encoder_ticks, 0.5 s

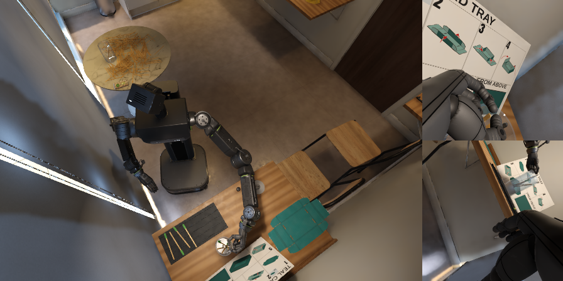R joints -44 24 0 135 -134 34 124, 301 -171 797, 45 4 -89, 56 77 32, 81, tips 13 -10 103, 18 89 104, 3 90 105, -11 90 102, -24 88 86. L joints 55 41 -42 59 109 -39 36, 714 257 1023, 25 -94 -22, -93 -30 23, 0, tips 15 -29 91, 17 -45 92, 6 -37 56, -8 -35 50, -18 -34 45. Torso joints 725. Base. Camera 676 181 2205, -42 5 -91, 13 99 0
1542,2326,2050,3588,522,2439,3457,81,13,-10,103,18,89,104,3,90,105,-11,90,102,-24,88,86,2675,2516,1575,2721,3286,1604,2463,0,15,-29,91,17,-45,92,6,-37,56,-8,-35,50,-18,-34,45,725,0,0,2048

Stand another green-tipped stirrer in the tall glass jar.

1542,2326,2050,3588,522,2439,3457,81,13,-10,103,18,89,104,3,90,105,-11,90,102,-24,88,86,2677,2518,1572,2723,3283,1605,2466,11,14,-23,91,15,-55,92,5,-37,62,-8,-35,53,-17,-32,48,725,0,0,2048
